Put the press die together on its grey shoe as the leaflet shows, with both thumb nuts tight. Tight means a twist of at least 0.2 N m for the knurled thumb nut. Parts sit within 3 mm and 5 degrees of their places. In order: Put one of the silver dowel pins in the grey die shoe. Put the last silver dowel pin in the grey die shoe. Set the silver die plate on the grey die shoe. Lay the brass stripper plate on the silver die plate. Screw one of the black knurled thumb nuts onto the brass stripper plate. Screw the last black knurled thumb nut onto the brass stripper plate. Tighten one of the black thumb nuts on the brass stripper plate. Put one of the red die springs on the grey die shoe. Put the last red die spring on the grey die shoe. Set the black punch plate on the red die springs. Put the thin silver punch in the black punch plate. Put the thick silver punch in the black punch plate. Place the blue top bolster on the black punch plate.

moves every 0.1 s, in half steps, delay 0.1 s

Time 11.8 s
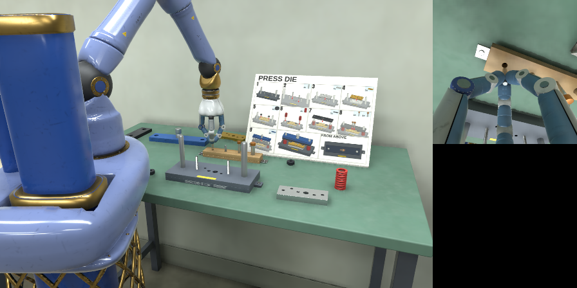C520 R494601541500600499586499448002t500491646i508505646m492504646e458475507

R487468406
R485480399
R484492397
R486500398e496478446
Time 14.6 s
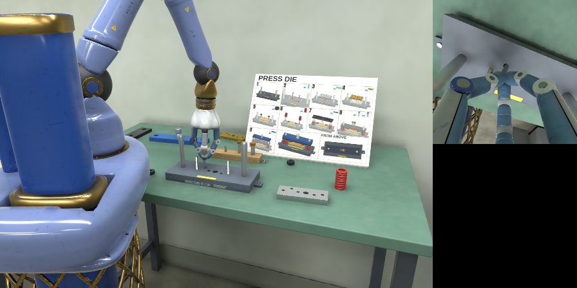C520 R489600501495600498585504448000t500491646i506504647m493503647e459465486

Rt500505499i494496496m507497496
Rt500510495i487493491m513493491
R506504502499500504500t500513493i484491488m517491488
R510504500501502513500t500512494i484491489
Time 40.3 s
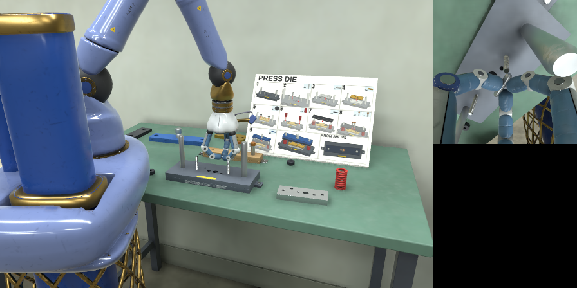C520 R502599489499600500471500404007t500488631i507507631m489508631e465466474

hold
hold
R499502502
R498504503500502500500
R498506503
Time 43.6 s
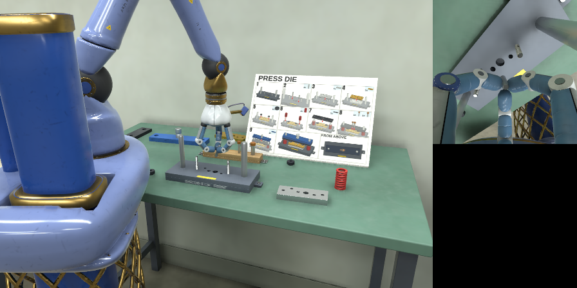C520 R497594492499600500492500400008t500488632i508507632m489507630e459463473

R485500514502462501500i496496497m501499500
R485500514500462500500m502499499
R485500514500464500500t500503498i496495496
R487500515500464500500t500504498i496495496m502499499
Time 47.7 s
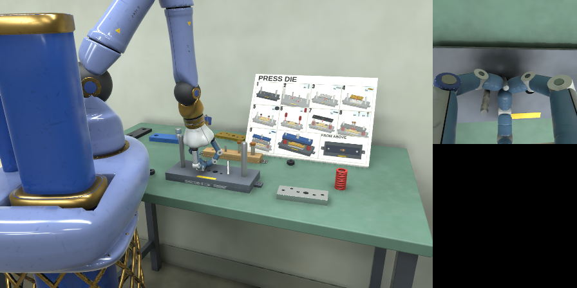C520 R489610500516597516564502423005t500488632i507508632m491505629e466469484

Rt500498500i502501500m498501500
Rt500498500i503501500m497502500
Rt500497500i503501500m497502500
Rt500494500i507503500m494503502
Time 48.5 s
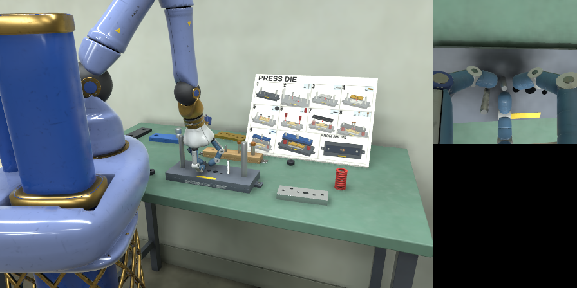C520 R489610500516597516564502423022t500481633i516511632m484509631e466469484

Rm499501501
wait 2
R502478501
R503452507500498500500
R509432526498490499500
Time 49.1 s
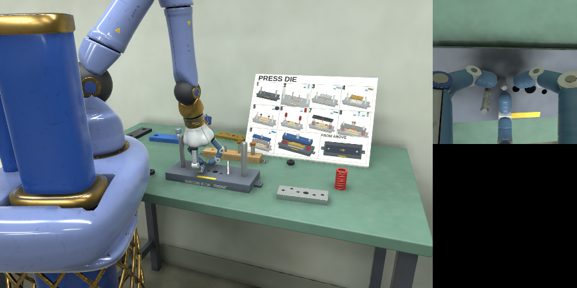C520 R489608500516597516564502423023t500480633i517511632m483510632e464467483

R522422549495480497500
R535428573491472499500
R541440589489468502500e506500485
R545450600485464507500
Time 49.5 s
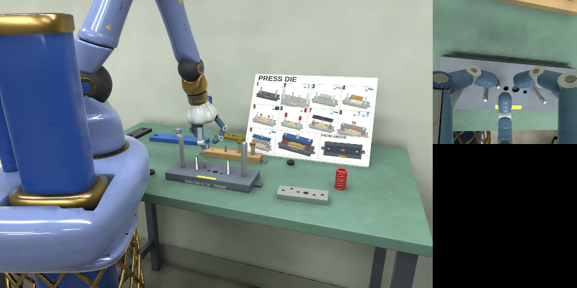C520 R494591512515598514575497434023t500480633i517511632m483510632e456461474

R547458601485462511500
R545472597483464515500
R540488583483468517500i500499500
R526508557488478514500
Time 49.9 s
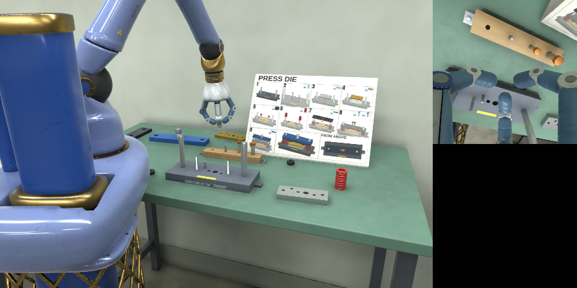C520 R503584532504600504590498456023t500480633i517511632m483510632e468469480

R514522532494488505500
R505518511
hold
hold
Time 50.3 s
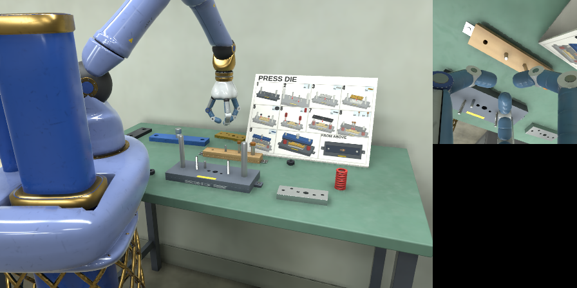C520 R506587538500600499593500464023t500480633i517510632m483510632e473474484

hold
R500500500i501500501
Rt500492506i507504506m493504506
Rt500473515i523513515m477513515
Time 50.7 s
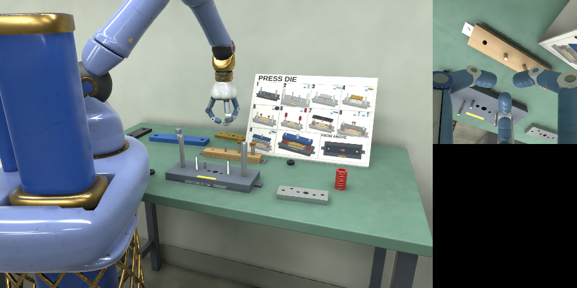C520 R506587538500600499593500464027t500478634i519511634m482511634e473474484

Rt500457515i538522515m462522515
Rt500454507i544526507m456525507
Rt500465499i529517500m470517500
Rt500480497i517510497m482510497
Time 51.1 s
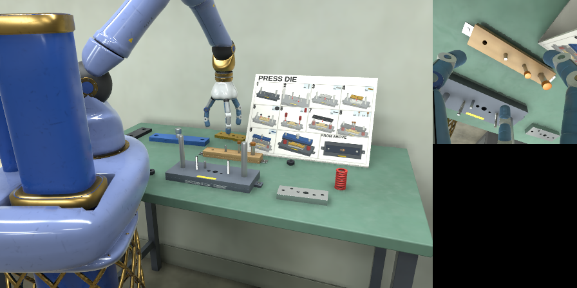C520 R506587538500600499593500464122t500431649i560535649m440535649e473474484

Rm493504498
hold
hold
R500500500499500502500t500502500i499500500m501500500
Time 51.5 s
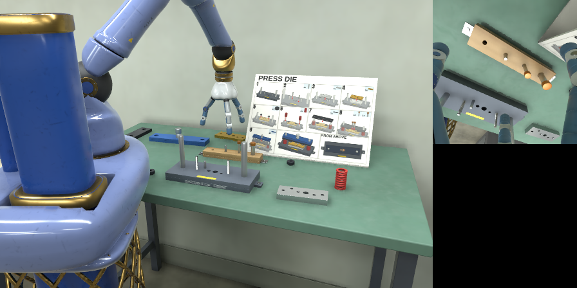C520 R506587538500600499593500464142t500418646i571541647m429541647e473474484

Rt500512500i494497500m506497500
R500502500t500513500i490494500m510494500
R500504500t500511500i491494500m510494500
R500504500t500507500i491495500m509494500
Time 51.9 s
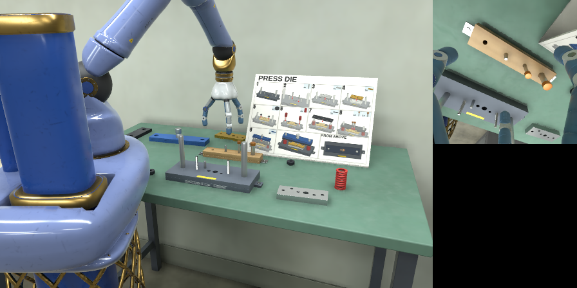C520 R506587538499600499593500464126t500430647i562536647m438536647e473474484

R500504500t500505500i491495500m509495500
R500506500t500504500i491495500m509495500
R500508500t500505500i491495500m509495500e508506496
R500508500t500507500i491495500m510495500
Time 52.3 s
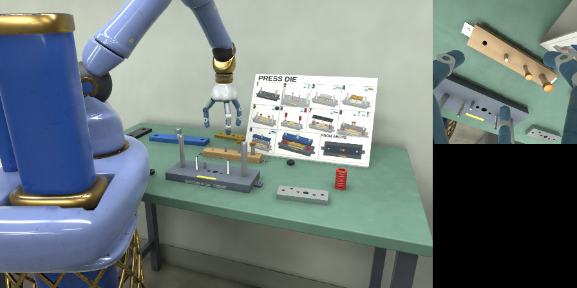C520 R506589538499600499593500464105t500437647i552530647m449530647e474475485

R500508500t500508500i491494500m510494500
R500508500t500508500i490494500m510494500
R500510500t500508500i490494500m510494500
R500510500t500508500i490494500m510494500
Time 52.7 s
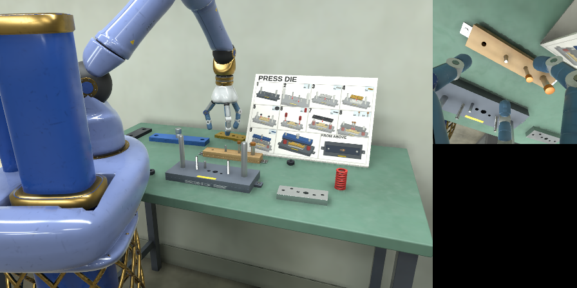C520 R506590538499600499593500464081t500447647i541523647m460523647e475476484

R500510500t500508500i489494500m511494500
R500512500t500511500i489494500m511494500
R500512500t500512500i489494500m511493500
R500510500t500512500i495497500m505497500
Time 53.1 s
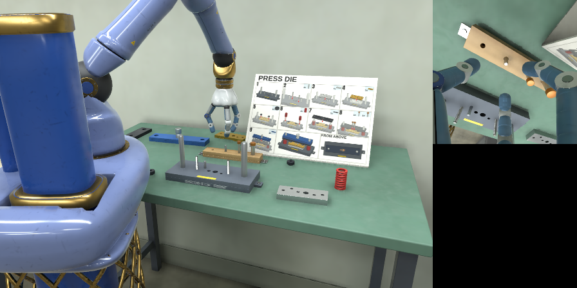C520 R506593538499600499593500464054t500458647i528516647m473516647e476477485

R500510500t500512500i494497500m505497500
R500512500t500507500i498499499m502499499
R500512500t500508497i486492495m513493495
R498510499t500502500i499499500m501500500
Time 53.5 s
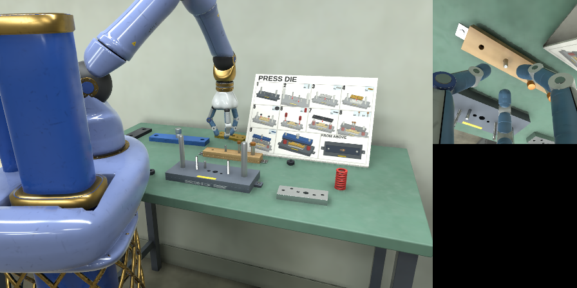C520 R506595538499600499593500464036t500471647i522513647m479512647e477478486

R498510499t500504499i496498499m504498499
R500510500t500513496i487493493m513492493
R500510500t500502501i503502501m496502501
R500510500m493504503
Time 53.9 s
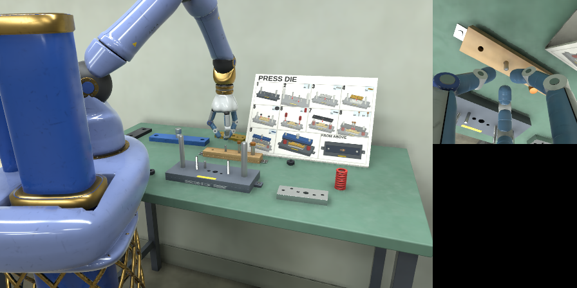C520 R506598538499600499593500464013t500481644i511506642m490506642e478479487

R500508500
R500508500
R500508500
R500506500
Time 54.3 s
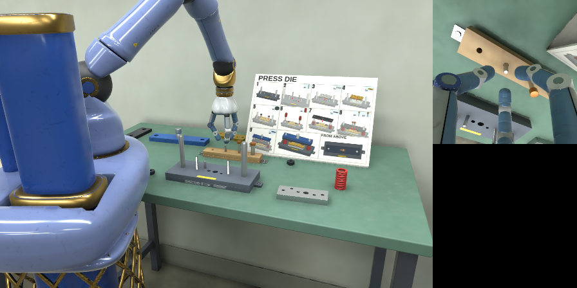C520 R506600538499600499593500464030t500476647i520512646m480512647e478480488

R500506500
hold
R500504500
hold
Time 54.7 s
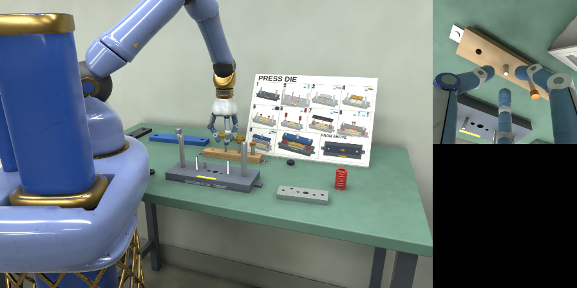C520 R506601538499600499593500464031t500476647i520512647m480512647e479481488

hold
R500500500
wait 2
R501514498t500506500i496497500m505497500
R502528497
R501528498t500506500i496497500m505497500
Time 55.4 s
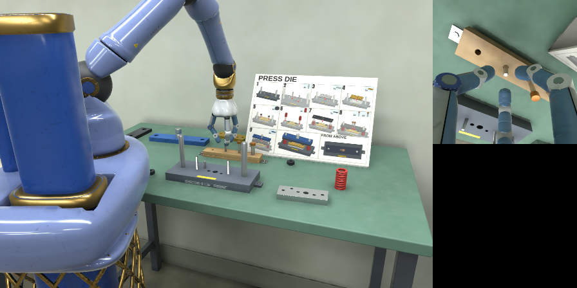C520 R506602538499600499593500464029t500478647i520512647m481511647e479482489

R500522500t500506500i495498500m505497500
R501512498t500506500i496498500m505497500
R501504498t500506500i495497500m505497500
Rt500506500i495497500m505497500
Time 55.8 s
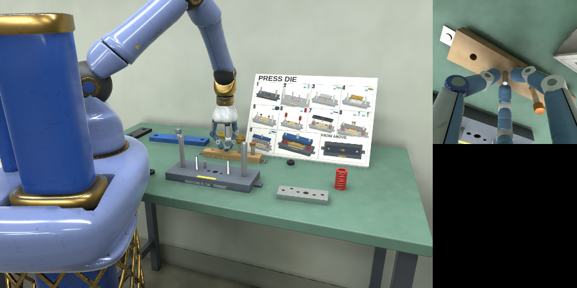C520 R506607538499600499593500464014t500486647i514508647m487508647e481484490

Rt500506500i495497500m505497500
Rt500506500i495497500m505497500
Rt500503499i498498499m503498499
Rt500507495i492495494m509495494
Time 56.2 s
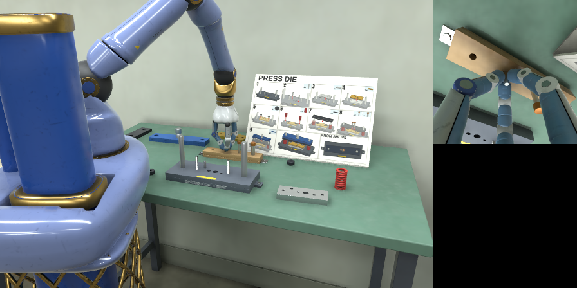C520 R506607538499600499593500464004t500491648i510506648m491505648e481484490

Rt500512493i485491490m514492490
R500496500t500514492i482490488m517490488
R501474496m516491489e493486485
R499452484e485470473
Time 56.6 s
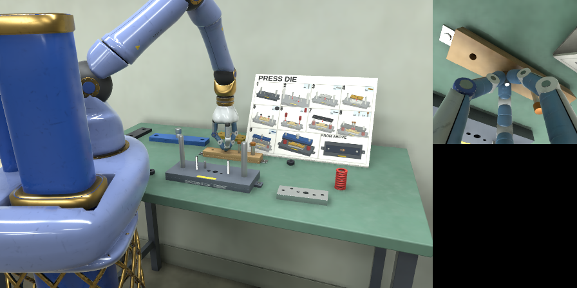C520 R506607538499600499593500464002t500493647i510506647m493504647e481484490

R494446449498500499500e474456453
R490454416
R488468394
R487480389499502502500
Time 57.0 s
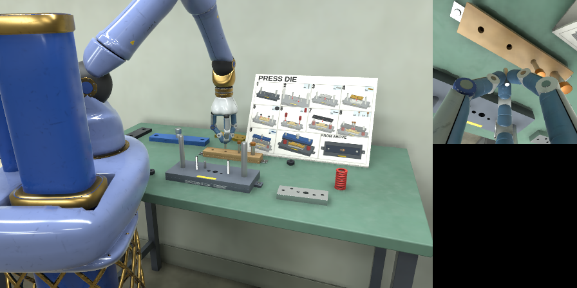C520 R505596525500600499593499464002t500493647i510506647m493504646e474473477

R487492389
R487500389e477478442
R488512394e485488448
R490522406497500501500e493496461
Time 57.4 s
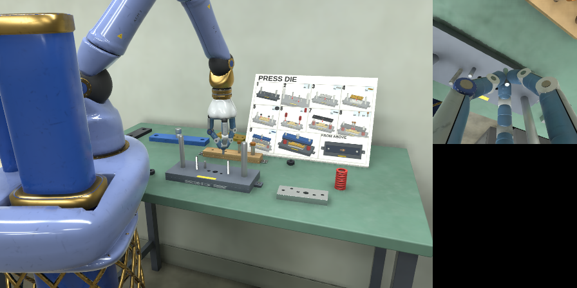C520 R503595504500600498593499463002t500493647i510506647m493504646e469468468

R493530437
R496532468
R498522489
R499508497m516493490
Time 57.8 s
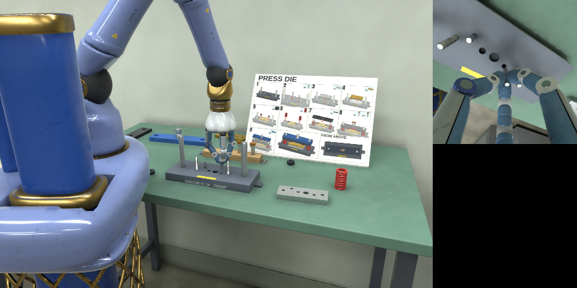C520 R501601490500600498593500463002t500493647i510506647m493504646e470469463

hold
hold
hold
R497502501499500494500
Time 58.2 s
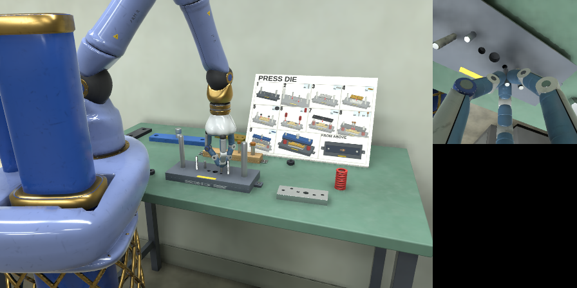C520 R501602489500600497593499463002t500493647i510506647m493504646e470469463

R494506501502500489500
R493506503502500489500
R497506501
R500508500
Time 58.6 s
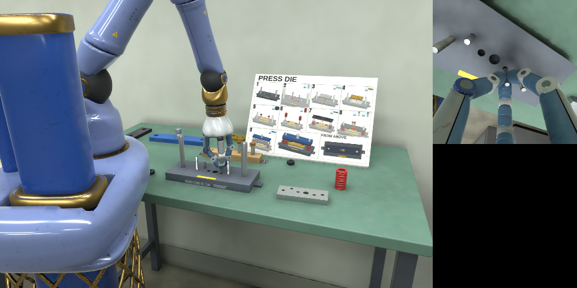C520 R500603490506600498593494463002t500493647i510506647m493504646e469468467

R500510500
R500510500
R500510500
R500508500
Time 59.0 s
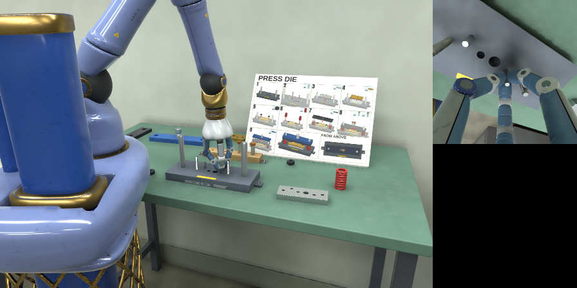C520 R500605490506600498593494463002t500493647i510506647m493504646e470469468

R500508500
hold
R500502500
hold
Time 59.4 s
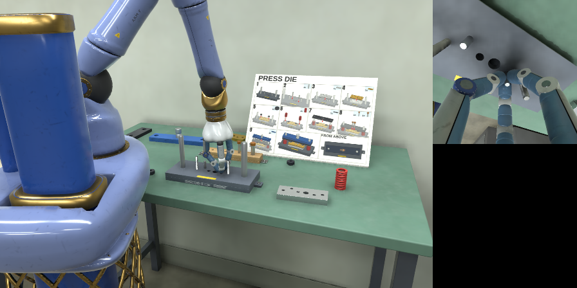C520 R500606490506600498593494463002t500493647i510506647m493504646e471470469

hold
Rt500506497i491494495m508496496
Rt500499500i499500500m501500500
Ri501500500m499500500
Rt500499500i501501500m499501500
Rt500498499i501501499m498501499
Rt500497499i502501499m498501499
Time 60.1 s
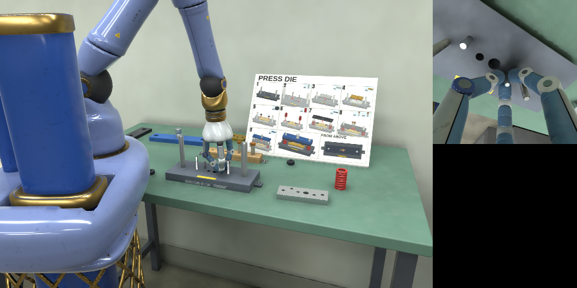C520 R500607490506600498593494463006t500491647i512507647m491505647e471470469

Rt500493500i505503500m495503500
Ri504502500
Rt500497500i501500500
Ri499499500
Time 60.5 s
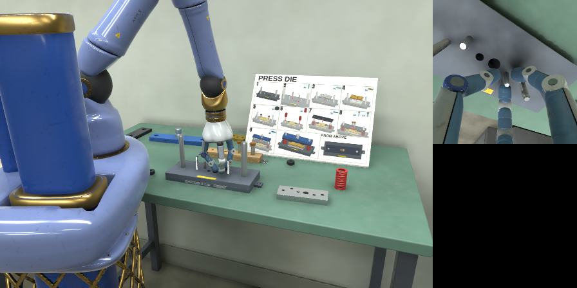C520 R500607490506600498593494463017t500484647i516509647m487508647e471470469

hold
hold
R500486500t500493500i504503500m495503500
R500468500t500488500i510506500m490506500
R500442500t500484500i514508500m486508500
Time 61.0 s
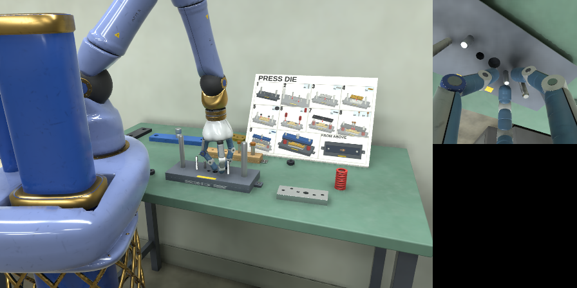C520 R500603490506600498593494463026t500478646i518511646m482511647e469468467

R500422500t500483500i516509500m485509500
R508410496501506498500t500483500i516509500m484509500e431460467
R520406489502514497500t500483500i516509500m484509500
R541420475506532495500t500483500i515509500m484509500
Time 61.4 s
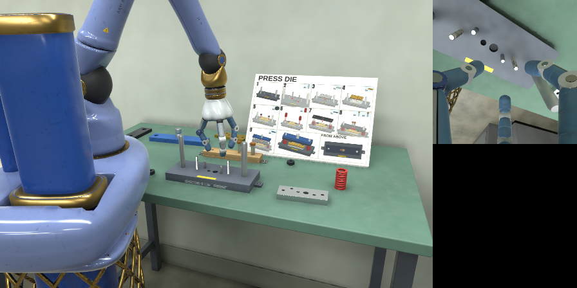C520 R501588489507600498591493460064t500459646i535520647m466520647e458462462

R564440464508550491500
R581458454510564490500
R587474448508570491500
R588490447509570494500
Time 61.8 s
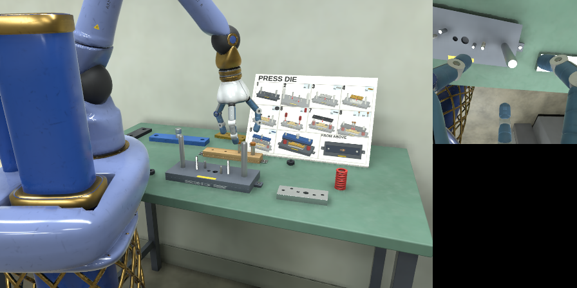C520 R516576481513599501569491428093t500445646i547527647m453527647e451458459

R590500448508572496500e551526482
R592510447506572502500
R590518448507572507500
R589530449506568509500
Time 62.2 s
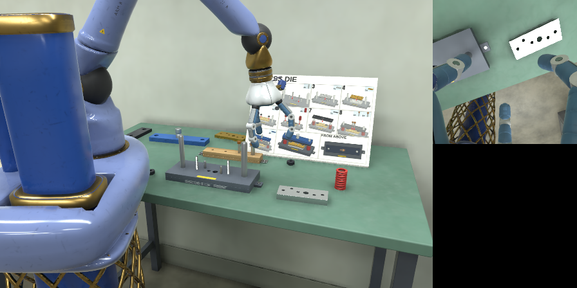C520 R535576470512599500523497403093t500445646i547527647m452528647e461464456

R585540452504564512500
R576558457501558513500
R563574466499550512500e578582493
R539584478500532507500
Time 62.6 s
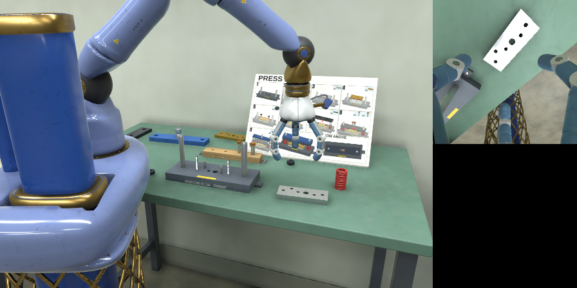C520 R553588460501600499475499403093t500445646i547527647m452528647e483482454

R517586490500514500500
R504578498
R500564500498500499500
R499544502
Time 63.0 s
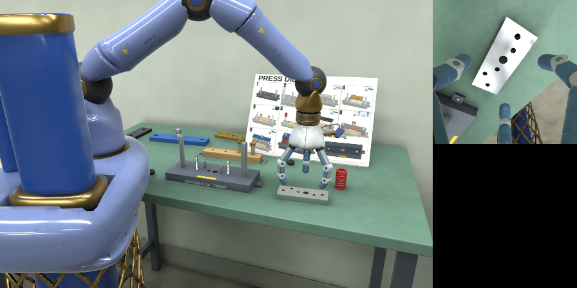C520 R555603458500600499468499405093t500445646i547527647m452528647e490490454

R499528502
R500512500
hold
hold
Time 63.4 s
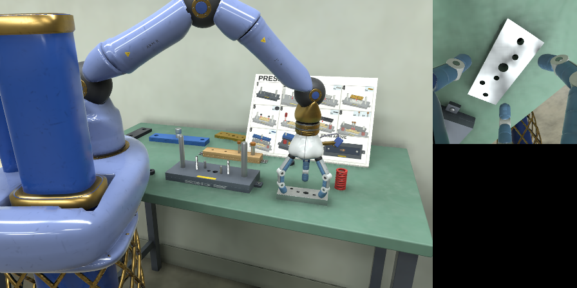C520 R555608458500600499468499405093t500445646i547527647m452528647e492494454

hold
R496512499
R495526497502500501500
R497528498
R498524499
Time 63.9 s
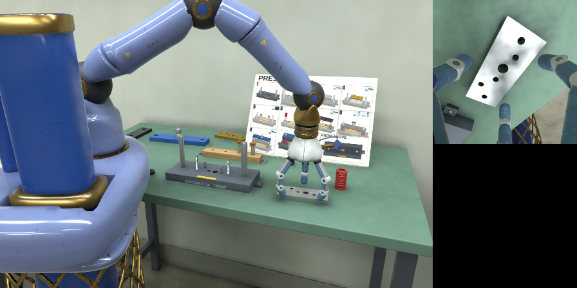C520 R554611458499600499469499405093t500445646i547527647m452528647e493495454

R497514501
R500504500
hold
hold
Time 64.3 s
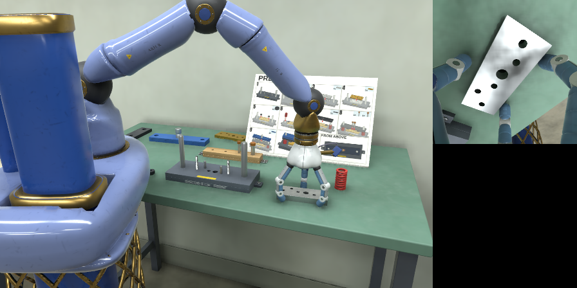C520 R554614458499600499469499405093t500445646i547527647m452528647e494497454

Rt500512500i492495500m509495500
Rt500521502i490494500m510494500
Rt500518503
Rt500527495i497498500m505497500
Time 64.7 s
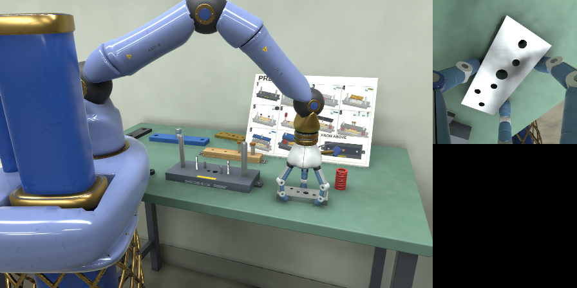C520 R554614458499600500469499405074t500458649i540525647m460524647e494497454

Rt500535486i494494499m507494499
Ri492490499m509491498
Ri490483498m510484497
Ri489475496m510476496
